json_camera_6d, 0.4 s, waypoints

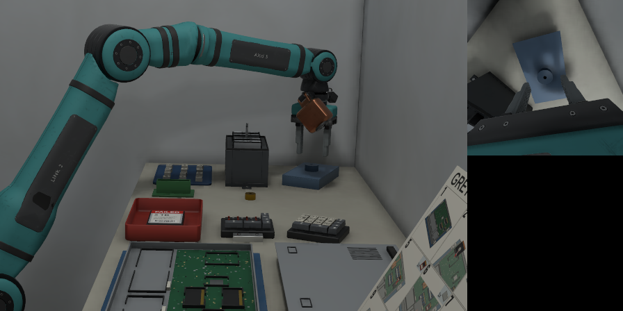R 207 -14 2042, -2 98 22, 91 11 -41, 60. Camera 501, 2 -98 -21
{"arm": {"position": [0.207, -0.014, 2.042], "rotation": [0.423, -0.186, 0.887, 0.906, 0.111, -0.409], "gripper": 0.060}}

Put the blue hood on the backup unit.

{"arm": {"position": [0.205, 0.024, 2.050], "rotation": [0.423, -0.186, 0.887, 0.906, 0.111, -0.408], "gripper": 0.056}}
